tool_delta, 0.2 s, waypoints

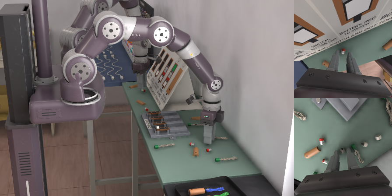R 233 704 1411, 0 100 0, 44 0 90, 25. L -22 689 1961, 4 100 0, -41 2 -91, 26. Base. Camera 722, 0 36 93, 100 0 0

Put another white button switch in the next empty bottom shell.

R501501501501500500484 L500500500 B500500500
